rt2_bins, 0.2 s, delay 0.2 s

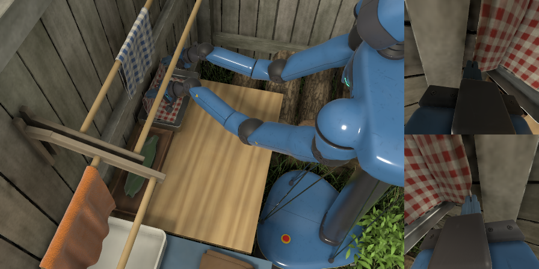R 847 -182 152, 87 12 -48, 48 7 88, 2. L 820 11 154, 87 12 -48, -48 -7 -88, 2. Base. Camera 152 812 1423, 25 -47 -85, -91 -41 -5

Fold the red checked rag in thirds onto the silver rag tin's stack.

0 128 127 127 128 128 128 250 129 128 126 128 128 128 255 128 128 128
